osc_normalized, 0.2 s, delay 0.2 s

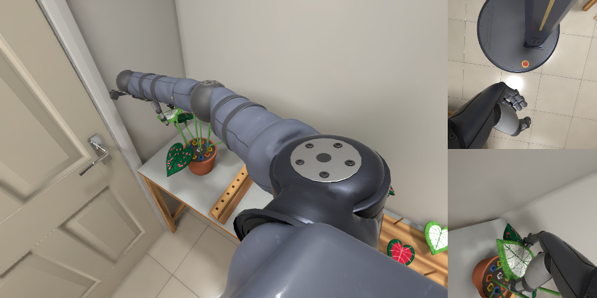R 636 -494 1091, -37 -11 -92, 41 -91 -6, 79, tips 16 1 125, 24 94 125, 6 95 125, -10 43 57, -22 41 52. L -96 308 594, -61 52 -59, -40 44 80, 21, tips 15 -29 124, 21 -64 125, 4 -65 125, -12 -65 122, -28 -67 109. Base. Head -56 49. Camera 94 -65 1636, 37 -55 -75, -83 -56 0

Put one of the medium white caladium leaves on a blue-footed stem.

[0.000, 0.000, -0.003, 0.000, 0.000, 0.000, -0.34, 0.000, 0.000, 0.000, 0.000, 0.000, 0.000, 0.000, 0.000, 0.000, 0.000, 0.000, 0.000, 0.000, 0.000, 0.000, 0.000, 0.000, 0.000, 0.000, 0.000, 0.000, 0.56, 0.000, 0.000, 0.000, 0.000, 0.000, 0.000, 0.000, 0.000, 0.000, 0.000, 0.000, 0.000, 0.000, 0.000, 0.000, 0.000, 0.000, 0.000, 0.000, 0.000]
